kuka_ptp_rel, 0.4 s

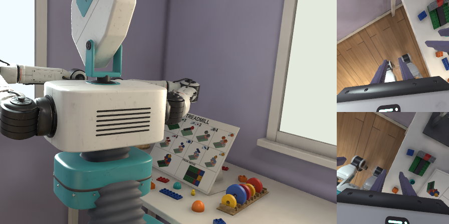R joints 97 55 -90 126 -84 92 -130, 358 -207 146, 0 0 -100, 35 -94 0, 46. L joints 105 9 -92 105 -76 87 -99, 341 -31 177, 1 0 -100, -24 -97 0, 41. Torso joints 282. Base. Camera -885 479 584, 78 -60 -19, -59 -80 7

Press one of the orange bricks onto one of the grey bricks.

R: PTP_REL {A1 0.09, A2 0.20, A3 0.07, A4 0.36, A5 0.03, A6 0.01, A7 0.17}
L: PTP_REL {A1 0.14, A2 -0.08, A3 0.08, A4 0.23, A5 0.03, A6 0.02, A7 0.31}
SET_base({forward 0.7, left 0.0, turn_left -3.83})
